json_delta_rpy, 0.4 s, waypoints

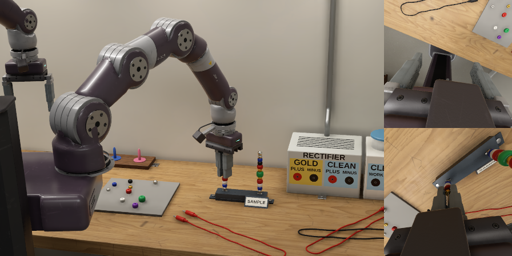R 425 -507 82, 1 -1 -100, -65 -76 0, 11. L 350 -4 316, 0 0 -100, 0 -100 0, 94. Base. Camera -1230 -461 823, 94 2 -34, 1 -100 -3

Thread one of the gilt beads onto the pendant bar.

{"right": {"position": {"x": 0.0, "y": 0.0, "z": 0.3}, "rotation": {"roll": 0.0, "pitch": 0.3, "yaw": 0.0}, "grip": 0.24}, "left": {"position": {"x": -0.7, "y": 0.4, "z": 0.2}}}
